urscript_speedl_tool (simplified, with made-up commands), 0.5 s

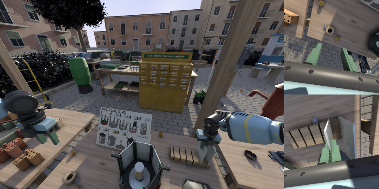R 379 566 371, 1 100 0, 98 -1 -21, 3. L -415 383 279, 0 100 1, 100 0 -8, 50. Base. Camera 1433, 0 47 88, 100 0 0

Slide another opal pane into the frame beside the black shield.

right: speedl(in_tool([-0.011, -0.022, -0.115, 0.00, 0.01, -0.12]), a=5)
right: rq_move(255)
left: speedl(in_tool([0.000, 0.000, 0.000, 0.00, 0.00, 0.00]), a=5)
left: rq_move(138)
set_base([0.000, 0.000, 0.000])
